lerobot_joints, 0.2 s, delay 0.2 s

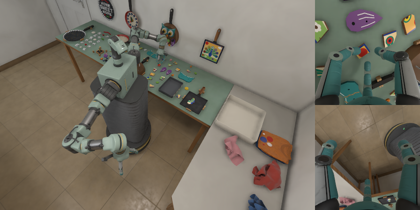R joints 143 92 -118 107 -147 151 26, 311 -538 205, 0 0 -100, -31 95 0, 142, tips 0 -82 147, 71 41 147, -71 41 147. L joints 86 118 -96 106 -106 101 -137, 156 574 55, -1 -28 -96, -3 -96 28, 38, tips 0 27 147, 23 -13 146, -24 -13 146. Torso joints 320. Base. Camera 551 -760 1128, -16 58 -80, 94 33 5
{"right_j1.pos": 142.5, "right_j2.pos": 92.2, "right_j3.pos": -117.8, "right_j4.pos": 107.1, "right_j5.pos": -146.6, "right_j6.pos": 151.0, "right_j7.pos": 25.9, "right_grip.pos": 100, "right_thumb_x.pos": 0.0, "right_thumb_y.pos": -81.8, "right_thumb_z.pos": 146.7, "right_index_x.pos": 70.7, "right_index_y.pos": 40.8, "right_index_z.pos": 146.7, "right_middle_x.pos": -70.7, "right_middle_y.pos": 40.8, "right_middle_z.pos": 146.7, "left_j1.pos": 85.8, "left_j2.pos": 118.0, "left_j3.pos": -96.3, "left_j4.pos": 106.0, "left_j5.pos": -106.5, "left_j6.pos": 101.0, "left_j7.pos": -137.1, "left_grip.pos": 27, "left_thumb_x.pos": 0.0, "left_thumb_y.pos": 27.4, "left_thumb_z.pos": 146.8, "left_index_x.pos": 23.1, "left_index_y.pos": -13.3, "left_index_z.pos": 146.4, "left_middle_x.pos": -23.5, "left_middle_y.pos": -13.4, "left_middle_z.pos": 146.3, "t1.pos": 320.4, "forward.pos": 0.0, "left.pos": 0.0, "turn_left.pos": 0.0}

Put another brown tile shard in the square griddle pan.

{"right_j1.pos": 142.5, "right_j2.pos": 92.2, "right_j3.pos": -117.9, "right_j4.pos": 107.1, "right_j5.pos": -146.6, "right_j6.pos": 150.9, "right_j7.pos": 25.9, "right_grip.pos": 100, "right_thumb_x.pos": 0.0, "right_thumb_y.pos": -81.8, "right_thumb_z.pos": 146.7, "right_index_x.pos": 70.7, "right_index_y.pos": 40.8, "right_index_z.pos": 146.8, "right_middle_x.pos": -70.7, "right_middle_y.pos": 40.8, "right_middle_z.pos": 146.8, "left_j1.pos": 86.0, "left_j2.pos": 117.9, "left_j3.pos": -96.9, "left_j4.pos": 106.3, "left_j5.pos": -106.5, "left_j6.pos": 100.4, "left_j7.pos": -136.5, "left_grip.pos": 27, "left_thumb_x.pos": 0.0, "left_thumb_y.pos": 27.9, "left_thumb_z.pos": 146.9, "left_index_x.pos": 24.1, "left_index_y.pos": -14.2, "left_index_z.pos": 146.5, "left_middle_x.pos": -23.4, "left_middle_y.pos": -13.3, "left_middle_z.pos": 146.4, "t1.pos": 320.3, "forward.pos": 0.0, "left.pos": 0.0, "turn_left.pos": 0.0}
